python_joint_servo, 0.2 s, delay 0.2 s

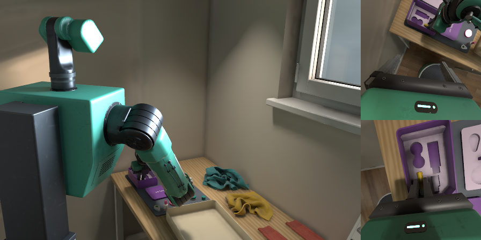R joints 34 9 -48 82 -150 79 1, 621 9 36, 25 24 -94, 70 -71 0, 13. L joints 24 31 -33 132 -141 103 22, 475 141 219, 35 -24 -91, -53 -85 2, 110. Torso joints 734. Base. Camera -774 -633 812, 92 28 -28, 30 -95 2
right.servo_j([0.591, 0.160, -0.842, 1.434, -2.614, 1.373, 0.021])
right.gripper.move(0.013)
left.servo_j([0.416, 0.537, -0.576, 2.305, -2.460, 1.790, 0.391])
left.gripper.move(0.110)
torso.move(0.734)
base.move(0.000, 0.000, 0.000)

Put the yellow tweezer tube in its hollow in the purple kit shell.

right.servo_j([0.592, 0.160, -0.842, 1.434, -2.613, 1.375, 0.021])
right.gripper.move(0.028)
